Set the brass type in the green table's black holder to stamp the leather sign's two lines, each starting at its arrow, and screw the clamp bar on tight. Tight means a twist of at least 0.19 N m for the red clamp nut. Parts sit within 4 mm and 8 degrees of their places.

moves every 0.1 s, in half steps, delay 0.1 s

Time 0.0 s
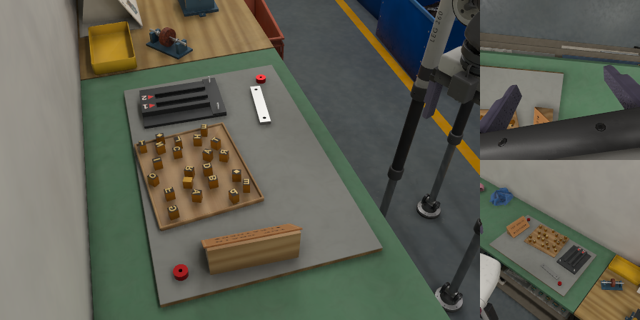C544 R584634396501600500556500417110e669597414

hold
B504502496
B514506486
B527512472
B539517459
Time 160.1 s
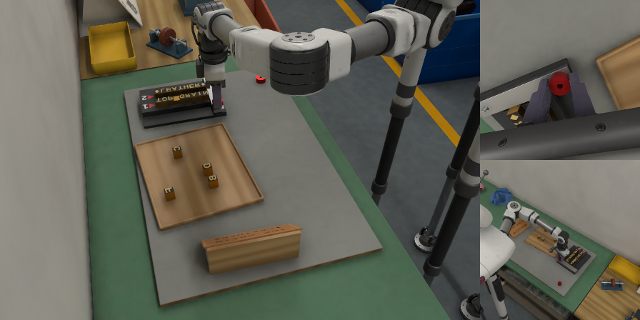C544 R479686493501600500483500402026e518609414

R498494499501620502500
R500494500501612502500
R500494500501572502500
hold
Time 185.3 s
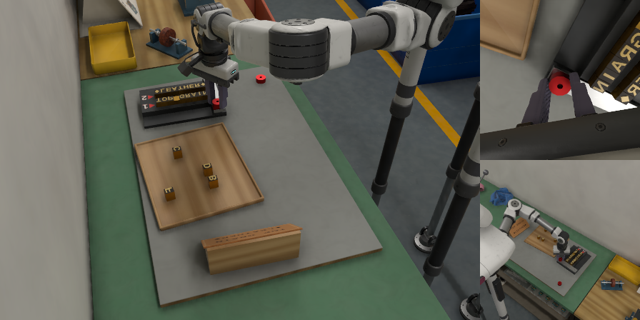C544 R479687493501600500433501574026e518604416

R500500500501612502500
R500500500501612502500
R500500500501610502500
R500500500501610502500
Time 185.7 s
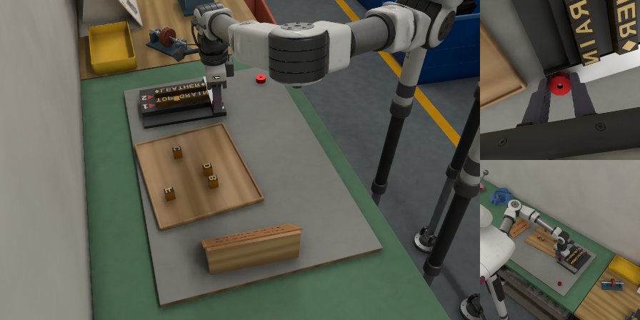C544 R479687493500600500509500600026e518605415

R500500500502612501500
R500500500500612500500
R500500500500610500500
R500500500502602501500
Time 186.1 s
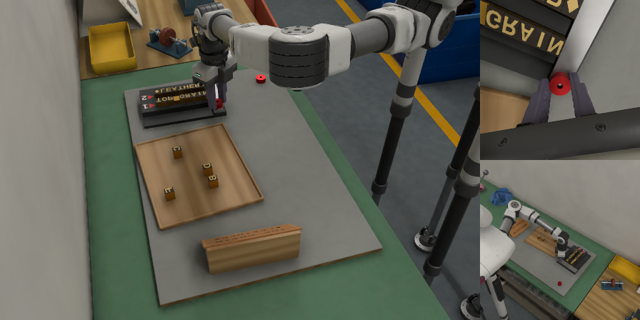C544 R479687493500600500579500561026e518607415

R501500498502566501500
hold
R500500500500504500500
hold
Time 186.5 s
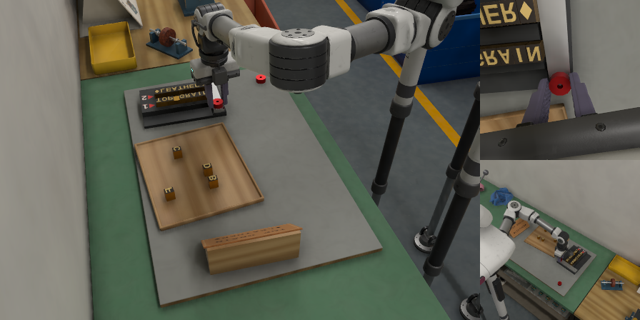C544 R479687493500600500594500535026e518607415

R500500500500506500500
R498500499500544500500
R498500499499586502500
R498500499499606502500
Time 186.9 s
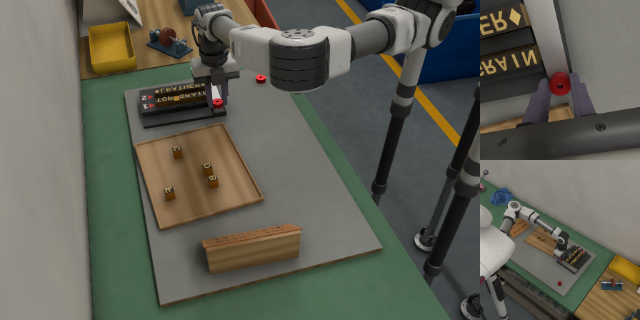C544 R479687493500600500600500504026e518608414

R498500499499612502500
R498500499499614502500
R498500499499614502500
R500500500499614502500
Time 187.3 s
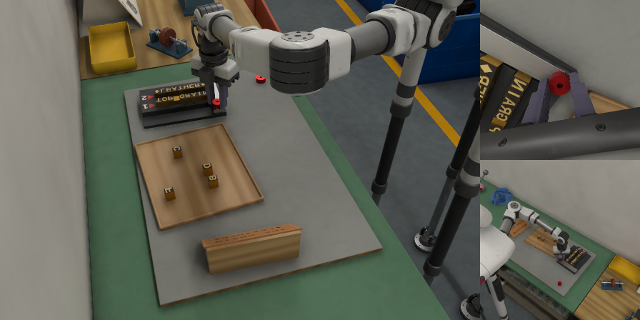C544 R479687492500600500572500431026e518609414

R499500502499616502500
R499500502500618500500
R500500500500616500500
R502500501500616500500
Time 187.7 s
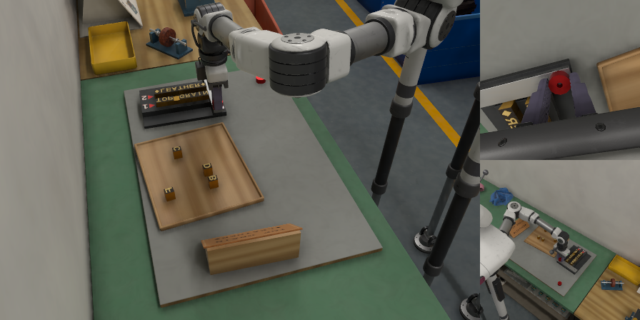C544 R478687493500600500498500400027e518609414

R502500501500614500500
R500500500500616500500
R500500500499610502500
R500500500499568502500
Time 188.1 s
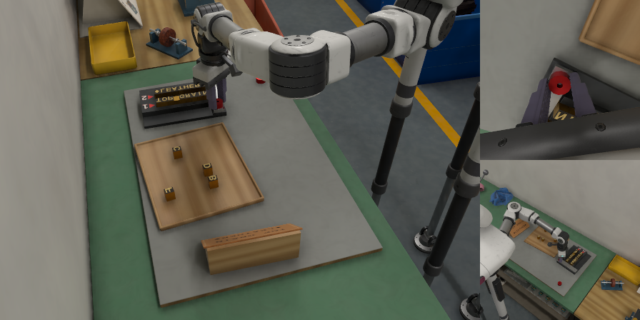C544 R479687493500600500427500432027e518610414

R500500500500528500500
hold
hold
R500500500500504500510
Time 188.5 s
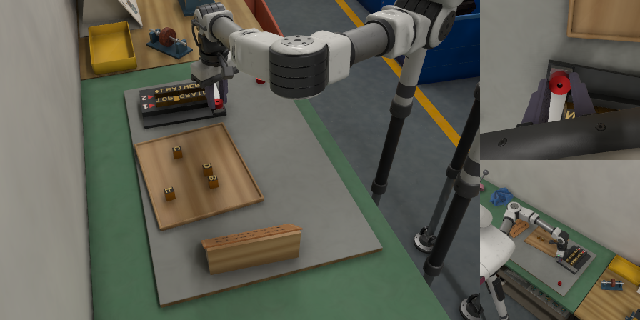C544 R479687493500600500420500440026e518610414

R500500500500504500509
hold
hold
hold
R500496500
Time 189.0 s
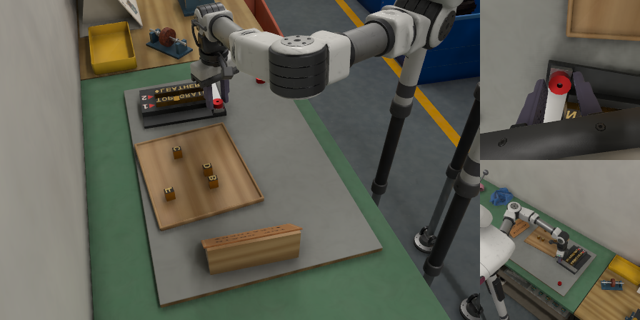C544 R479687493500600500419500441035e518610414

R500488500500500500503
R500476500500498500500
R501468502500492500500
R508474509500474500500
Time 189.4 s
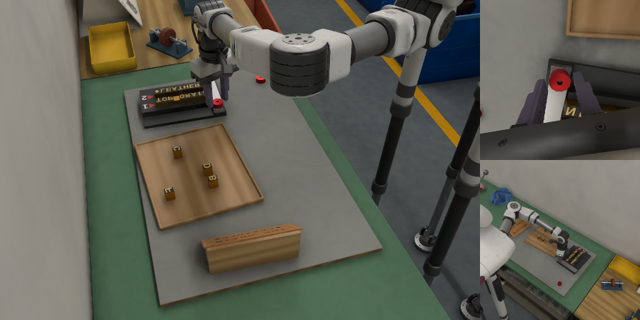C544 R479684493500600500420500440035e518608414

R514486516500450500500
R525496530501422498500
R533500538501402498500e487494517
R539500544500392500500e483496522
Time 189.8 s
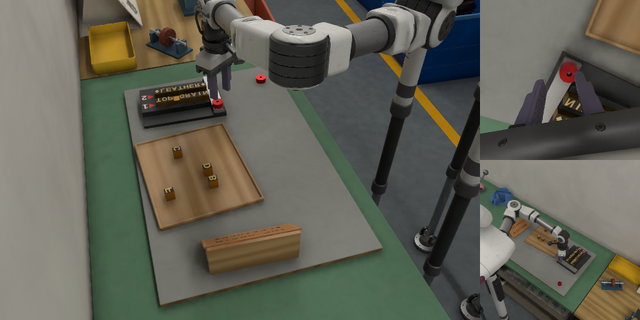C544 R483681498500600500453500412038e517606417

R542500549500388500500
R543500552501386498500
R544500550501386498500
R542500549500386500500
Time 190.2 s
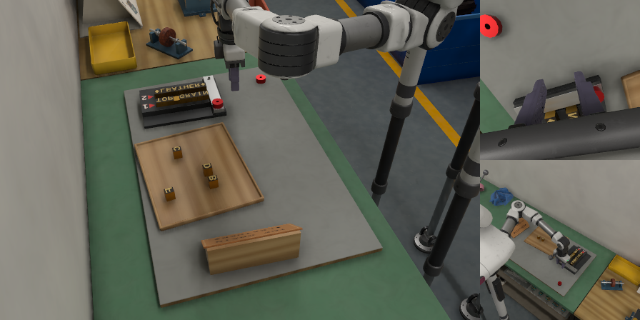C544 R491681508500600500533500406038e512603424

R542500549500388500500
R542502549502388499500
R542504549502386499500
R541514547501388498500
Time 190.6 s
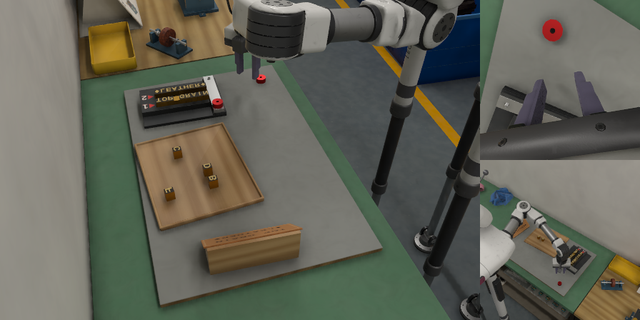C544 R500681519500600500592500461038e508600433

R534522541500396500500
R525524530500416500500
R517520519500440500500
R507512510501468498500e493514509
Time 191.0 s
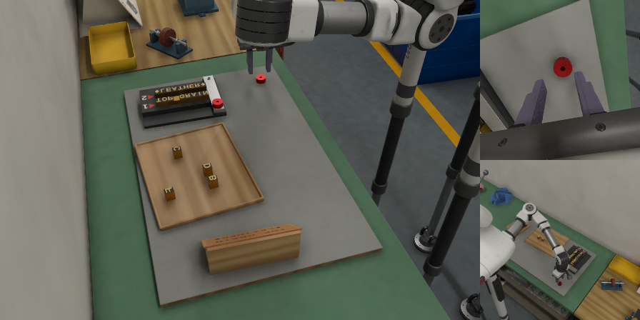C544 R507686527500600500596500529038e504601441

R503506505
R500502500502498501500
hold
hold
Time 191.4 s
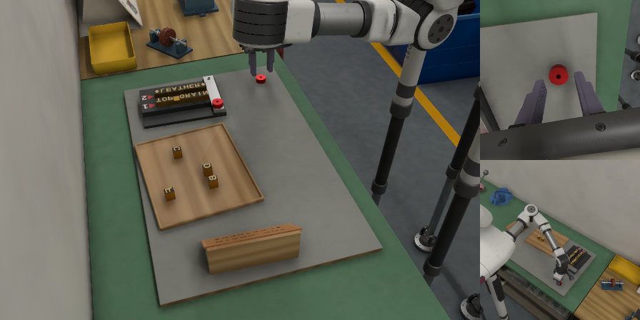C544 R508687527500600500593500537038e504602441

hold
R498506499500486500500
R498512501500474500500
R498520501500470500500
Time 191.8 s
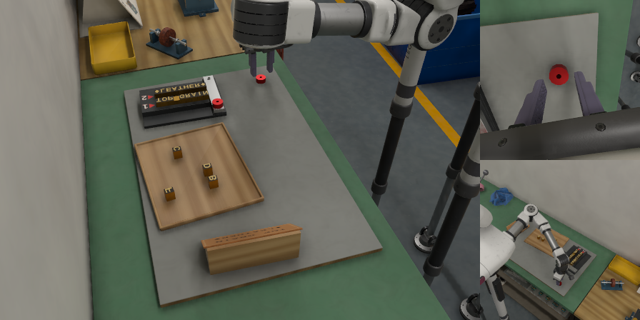C544 R507688527500600500590500544038e504603441

R498524501500474500497
R498522499500484500500
R500516500
R500510500
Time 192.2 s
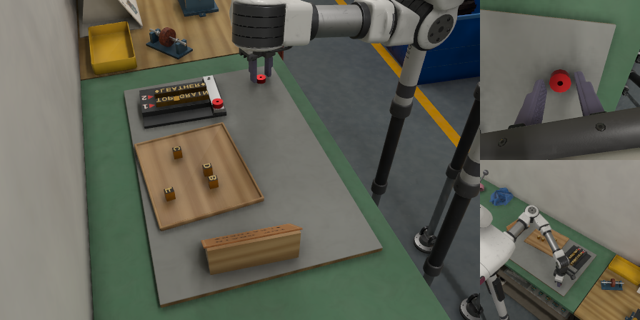C544 R507692528500600500582500557036e503605442

hold
hold
R500500500500500500465
hold
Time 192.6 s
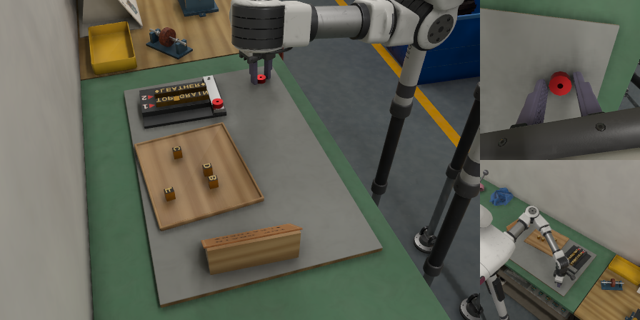C544 R507693528500600500582500557028e503605442

hold
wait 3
R500492500
R500482500
R498464499500498500500
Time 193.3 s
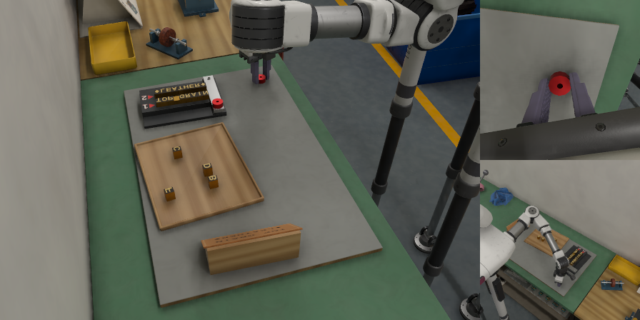C544 R507692528500600500582500557026e503604442

R496450499500490500500
R488448499498466499500
R478458498499442498500
R462474495501416498500
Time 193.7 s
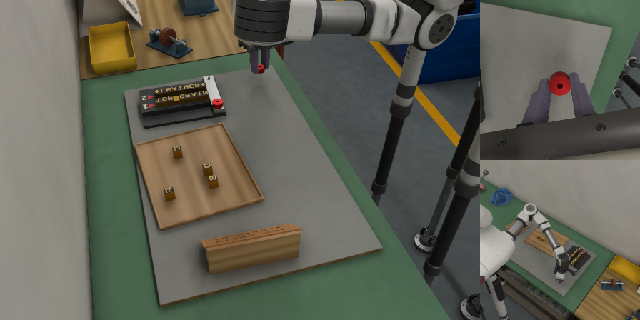C544 R505682527500600500571500570026e505599440

R452490495500398500500
R443498494500390500500
R440500493500388500500
R440500491500388500500
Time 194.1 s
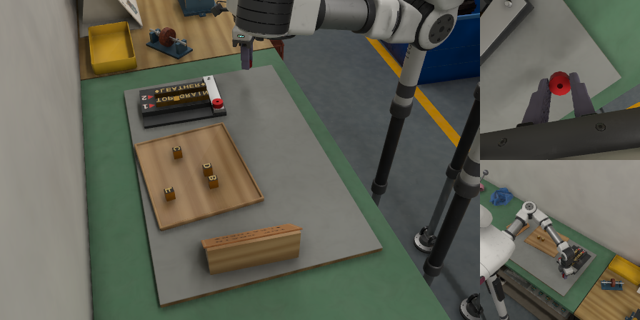C544 R495680526500600500504500600026e506596440

R440500493500388500500
R440500493500388500500
R441500494500388500500
R446504493500390500500e497498510
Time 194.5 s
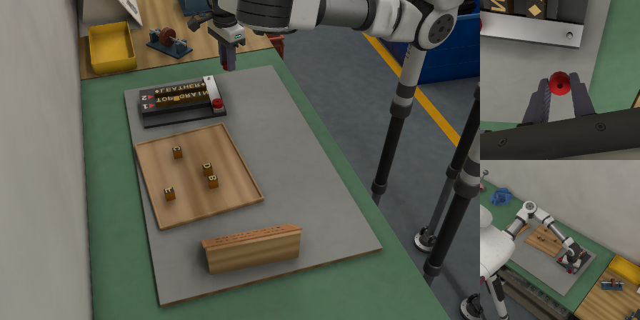C544 R482680524500600500429500570026e506594442

R452508495500396500500
R464510496500416500500
R476510497500442500500
R488506499500468500500
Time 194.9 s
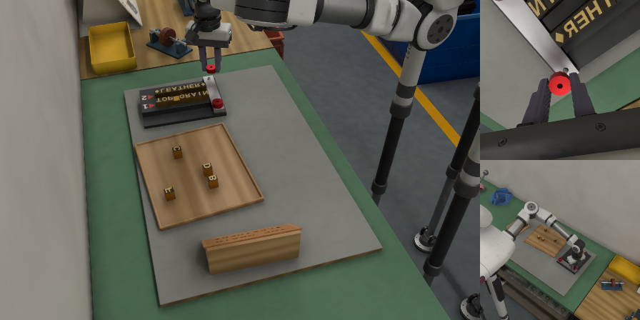C544 R472682523500600500400500509026e505594444

hold
R500500500500498500500
hold
hold
R500508500500496500500
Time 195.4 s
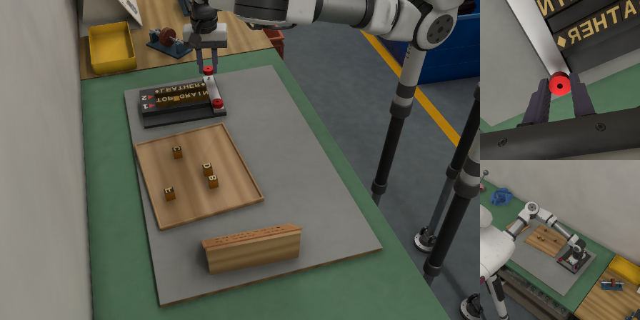C544 R472682523500600500400500499026e505594445

R500514500500492500500
R500514500
R500512500500498500500
R500510500
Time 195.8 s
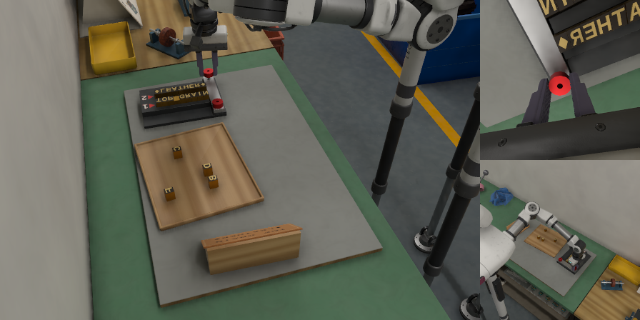C544 R472685523500600500400500496026e504595445

R500508500
R500508500
R500508500
hold
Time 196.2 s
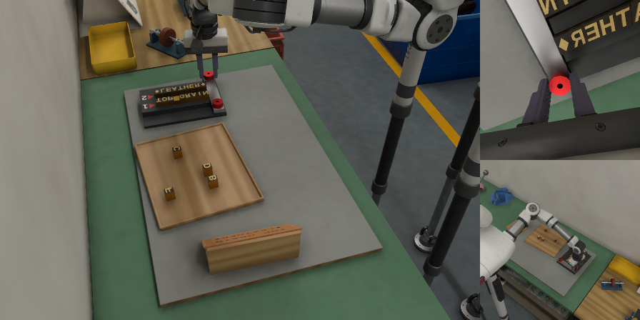C544 R472687523500600500400500495026e504596445

hold
R501502498500550500500
R500500500500598500500
R500500500499618502500
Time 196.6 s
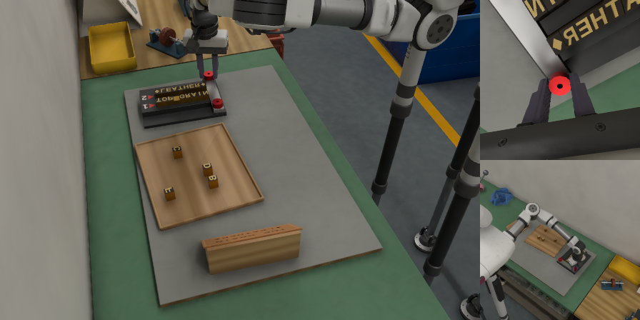C544 R472687523500600500405500530026e504597445

R501500498499620502500
R501500498499620502500
R501500498499620502500
R501500498499620502500
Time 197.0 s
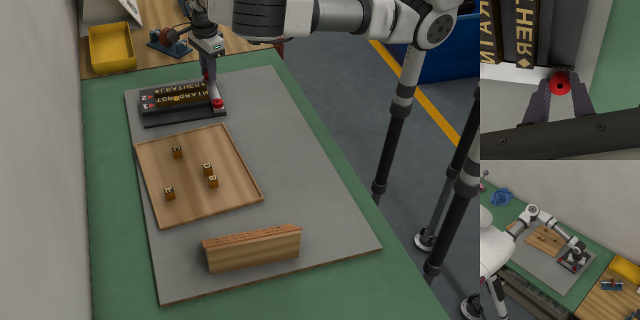C544 R472687523501600500463500593026e503601443

R501500498501620502500
R501500498501620502500
R501500498501622502500
R501500498501622502500
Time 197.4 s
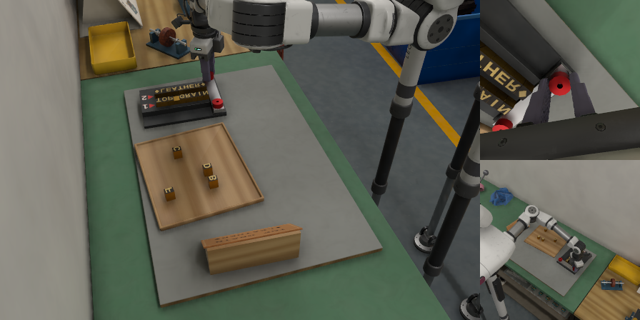C544 R472687523500600500549500587026e503604442

R501500498499620502500
R499500498499620502500
R499500498499620502500
R499500498499620502500
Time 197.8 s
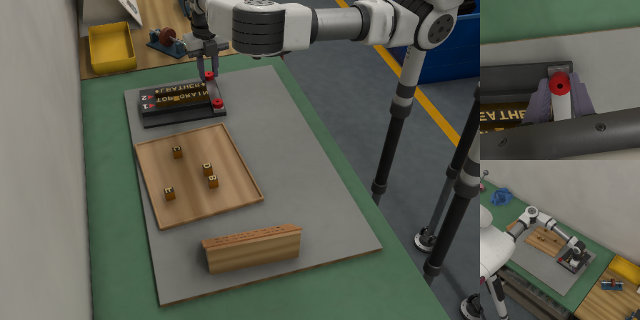C544 R472687523500600500599500517026e503607441

R499500498499620502500
R498500499501620502500
R498500499501620502500
R498500499501620502500
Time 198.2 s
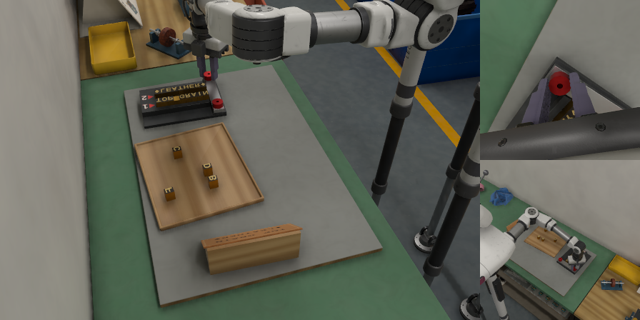C544 R472687523501600500575499434026e503610441

R498500499501620502500
R500500500501620502500
R500500500501620502500
R500498500503620503500
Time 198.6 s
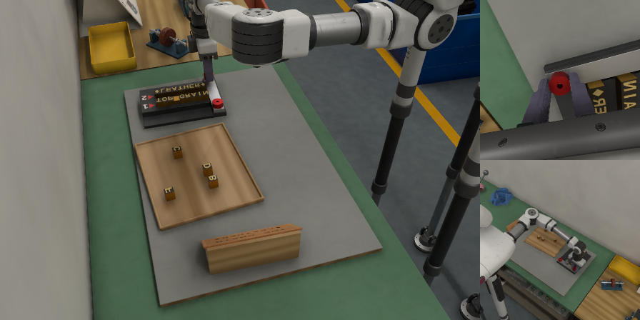C544 R472687523501600499496499400026e502611441

R501494498503620503500
R501494498501620502500
R500494500502612501500
R500494500502572501500
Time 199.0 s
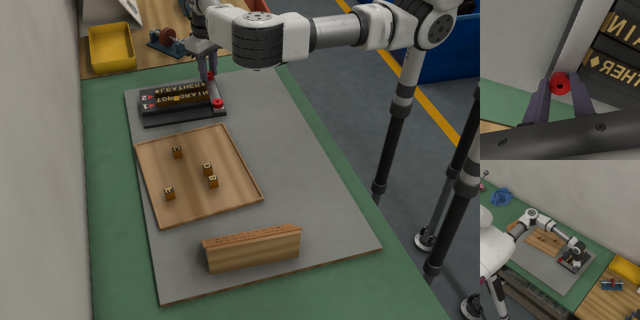C544 R472687523500600500421500438026e503612440

hold
R501494498500504500500
hold
R501494498500500500510
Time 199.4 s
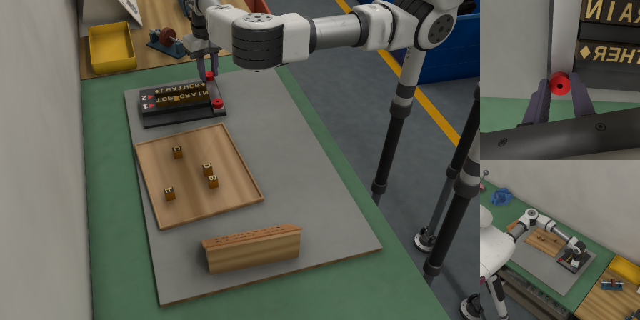C544 R472687523500600500414500449026e503613440

R500496500
R500500500500490500500
R500500500500450500500
R500502500500406500500
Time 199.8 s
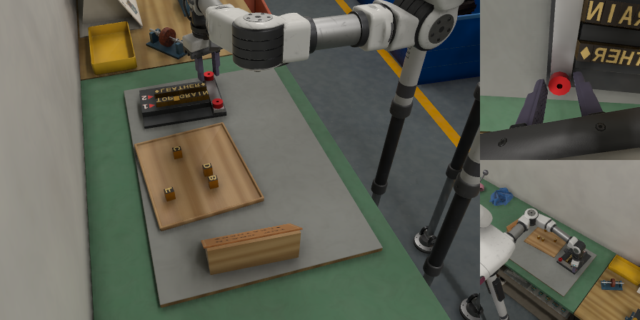C544 R471687523500600500423500436036e503612440

R500500500500384500500
R500500500501380498500
R500500500501380498500
R500500500500380500500
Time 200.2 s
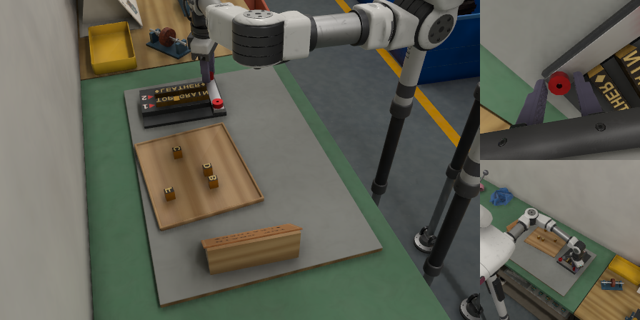C544 R471687523500600500499500400036e503611440

R502500501500380500500
R502500501501382498500
R500500500502382499500
R498500499500380500500
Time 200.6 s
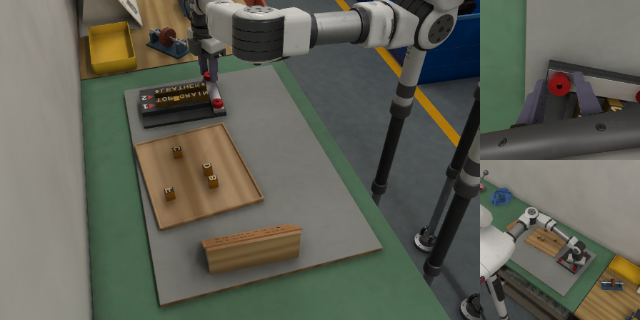C544 R472687523500600500576500436036e503609441

R500500500500380500500
R500500500501380498500
R500500500501380498500e500498500
R500500500500380500500
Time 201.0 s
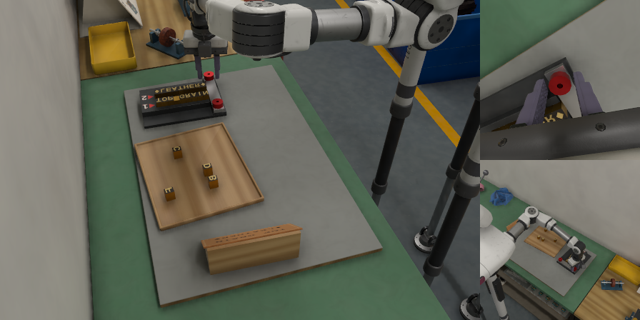C544 R472687523500600500598500519036e503607441

R500500500500380500500
R500500500501380498500
R500500500501382498500
R500500500500382500500
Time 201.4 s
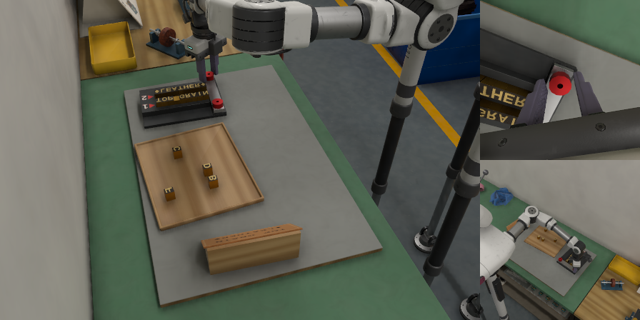C544 R472687523500600500548500588036e503605442

R500500500500380500500
R500500500501380498500
R500500500501380498500
R500500500500380500500
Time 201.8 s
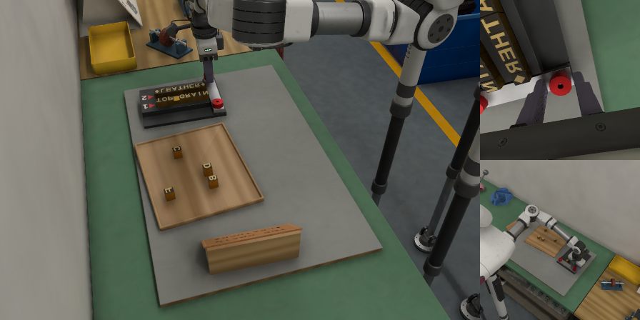C544 R471687523500600500462500592036e503602443

R502500501500380500500
R499498502501382498496
R500500500501382498500
R500500500501388498464
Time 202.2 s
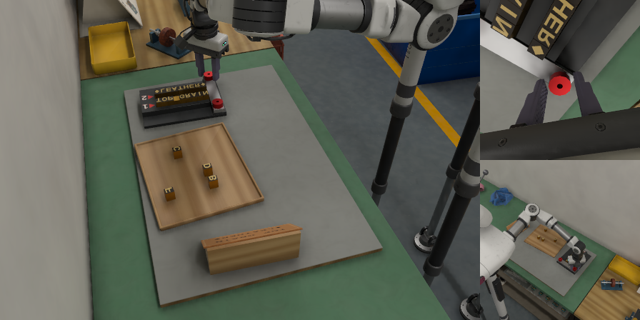C544 R472687523500600500404500529036e504598444

R500500500500428500500
R500500500
hold
R500500500500508500500
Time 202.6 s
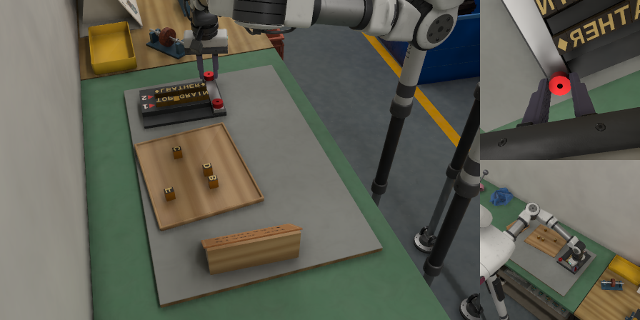C544 R472687523500600500400500498026e504596445

R500500500500550500500
R500500500499594502500
R500500500499616502500
R500500500499620502500
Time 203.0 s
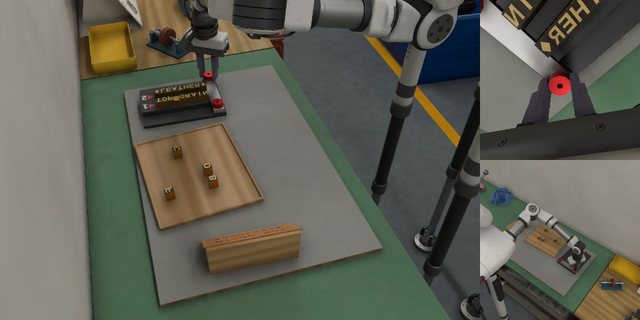C544 R472687523500600500415500553026e503599444

R500500500499620502500
R500500500499620502500
R500500500499620502500
R500500500499620502500
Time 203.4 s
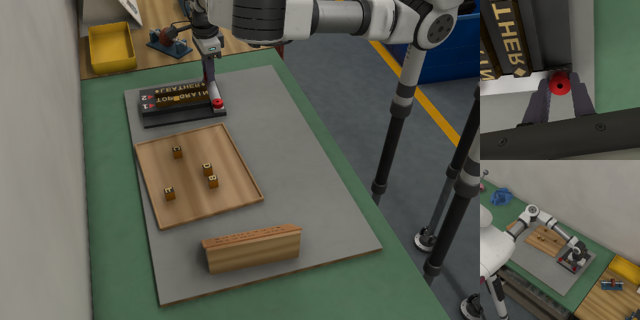C544 R472687523500600500487500599026e503602443

R500500500501620502500
R500500500501620502500
R500500500500620500500
R500500500500620500500
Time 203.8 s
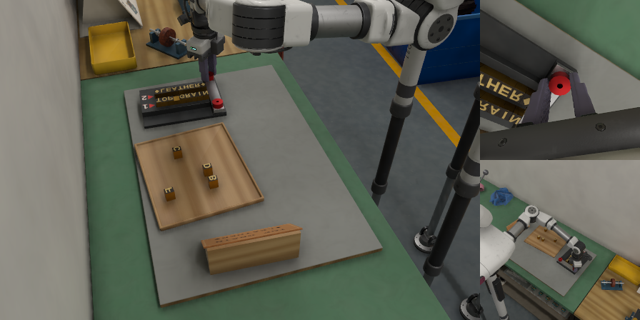C544 R472687523500600500569500572026e503605442

R500500500499622502500
R500500500499622502500
R500500500499620502500
R500500500499620502500
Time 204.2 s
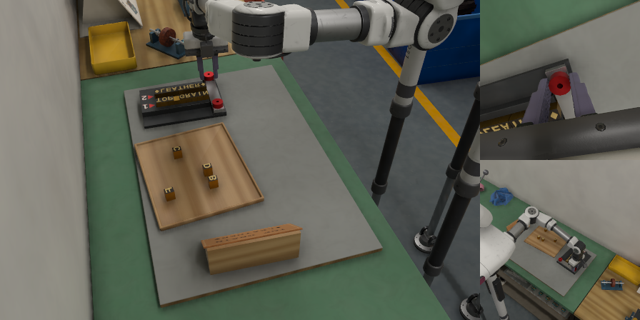C544 R472687523501600500600499492026e503608441

R500500500501620502500
R500500500501620502500
R500500500501620502500
R500500500501620502500
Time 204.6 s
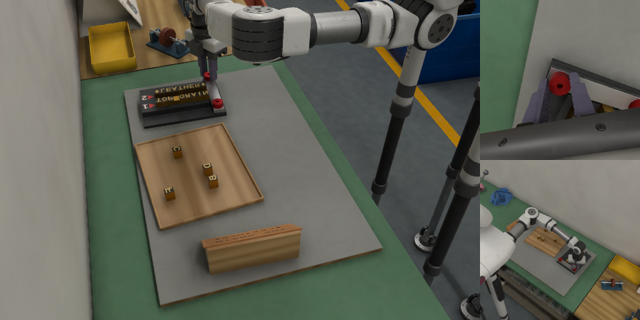C544 R472687523501600500556499417026e502610441

R500500500501620502500
R500500500501620502500
R500500500502620501500
R500500500500622500500
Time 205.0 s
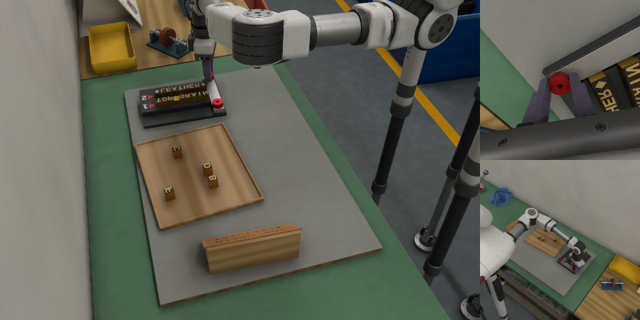C544 R472687523500600500471500404026e503611440

R500500500500622500500
R500500500502612501500
R500500500502570501500
R500500500500526500500
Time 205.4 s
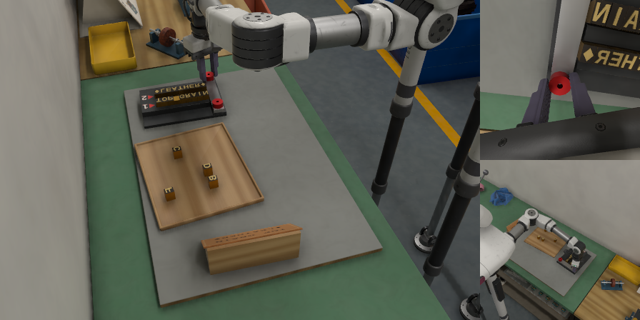C544 R472687523500600500414500449026e503613440

hold
hold
R501500498500500500510
hold
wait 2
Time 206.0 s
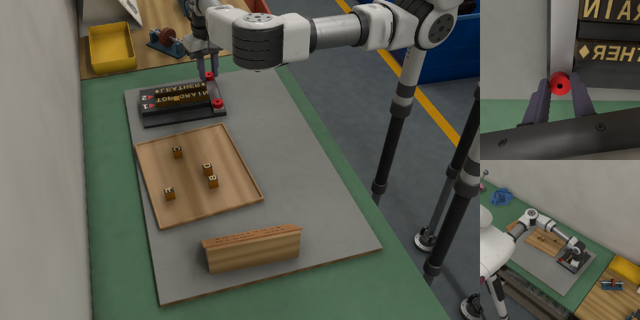C544 R472687523500600500413500451028e503613440

R500500500
hold
R499500502500492500500
R499500502500450500500
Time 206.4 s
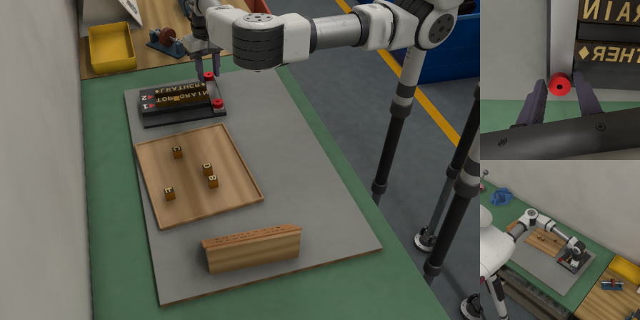C544 R472687523500600500413500450036e503613440

R500500500500406500500
R500500500500386500500
R500500500501382498500
R500500500501380498500
